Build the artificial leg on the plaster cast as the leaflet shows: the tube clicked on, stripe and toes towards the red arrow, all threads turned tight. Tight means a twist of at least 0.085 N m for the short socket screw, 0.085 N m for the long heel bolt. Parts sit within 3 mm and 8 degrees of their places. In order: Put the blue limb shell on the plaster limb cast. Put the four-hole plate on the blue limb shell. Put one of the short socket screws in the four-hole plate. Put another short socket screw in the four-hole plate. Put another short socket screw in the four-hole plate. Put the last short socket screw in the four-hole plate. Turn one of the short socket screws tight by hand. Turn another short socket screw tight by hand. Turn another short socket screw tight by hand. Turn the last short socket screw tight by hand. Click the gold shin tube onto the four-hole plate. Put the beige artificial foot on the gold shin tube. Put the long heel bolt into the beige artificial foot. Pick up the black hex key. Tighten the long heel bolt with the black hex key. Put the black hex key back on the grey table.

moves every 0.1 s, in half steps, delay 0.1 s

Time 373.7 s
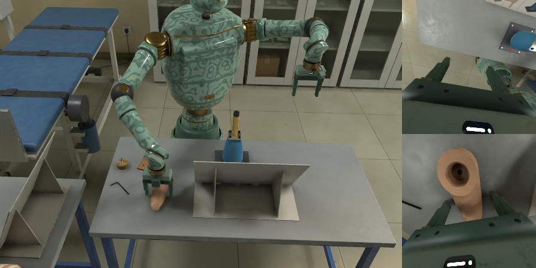C538 R460784508500600500600500493087e422694560 L611703575500600500400500503085e629656645

R500500500500500500460
R500498500500500500490
R500498500500500500490
R500498500500500500490
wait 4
R499488503 L485498503498506504507
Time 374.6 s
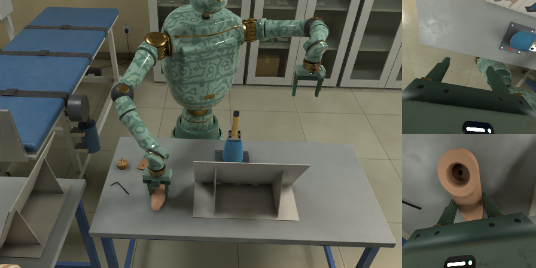C538 R460784508500600500600500493057e422694560 L611703575500600500400500503085e629656645

R503476505 L466496504493514512500
R513458515501494494500e482472498 L435494508487530523500
R529444531503486491500 L410494510478544535500
R550430553506476481500 L402492509469552540500
R572422570509466474500 L405488509463556545500
